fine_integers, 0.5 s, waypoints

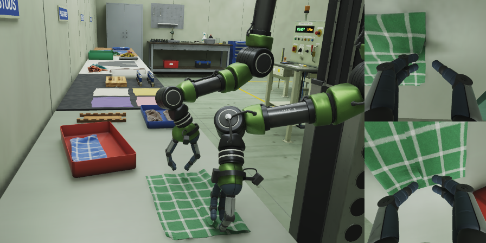R 386 -126 867, 12 1 -99, 98 -13 11, 27, tips 0 -23 145, 12 22 146, -12 21 146. L 358 198 867, 11 -2 -99, 9 100 -1, 27, tips 0 22 145, 12 -22 146, -12 -21 147. Base. Camera 618 836 1316, -22 -93 -29, -97 22 4
38616,-12634,86730,23075,20240,1481,2718,0,-2275,14526,1152,2161,14650,-1152,2145,14616,35847,19829,86672,1426,30290,-245,2684,0,2244,14535,1151,-2196,14618,-1152,-2103,14663,0,0,0

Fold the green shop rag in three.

40043,-12606,88252,22403,20166,1930,2697,0,-2261,14527,1152,2231,14620,-1151,2134,14608,36714,20251,88509,-1020,29670,-616,2729,0,2236,14539,1152,-2209,14612,-1151,-2138,14619,2,-7,1
